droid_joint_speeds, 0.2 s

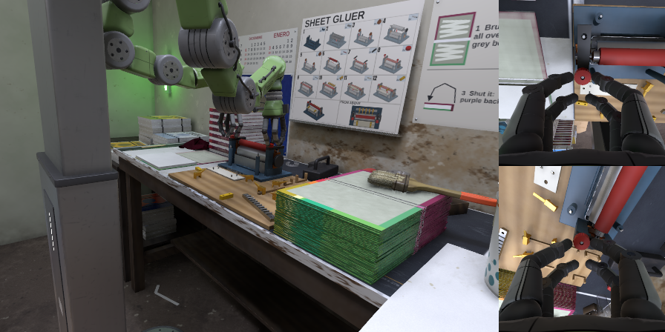R joints -27 20 19 74 114 148 120, 525 3 1004, 4 -9 -100, 91 40 0, 26, tips 18 -21 147, 18 20 147, -18 13 144, -18 -13 144. L joints 5 -16 80 36 134 128 -141, 497 243 1000, -3 0 -100, 1 -100 -1, 26, tips 19 22 147, 18 -20 147, -18 -13 144, -18 14 144. Torso joints 847. Base. Camera -251 -766 1185, 63 74 -25, 77 -64 5

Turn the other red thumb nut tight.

[-0.05, -0.18, 0.17, 0.06, 0.34, -0.49, -1.70, 0.78, 0.000, 0.000, 0.000, 0.000, 0.000, 0.000, 0.000, 0.005, 0.005, 0.000, -0.005, 0.005, 0.00, -0.08, -0.07, 0.22, 0.07, -0.05, 0.51, 0.77, 0.000, 0.000, 0.000, 0.000, 0.000, 0.000, 0.000, -0.023, 0.006, 0.000, 0.018, 0.006, 0.000, 0.000, 0.000, 0.00]
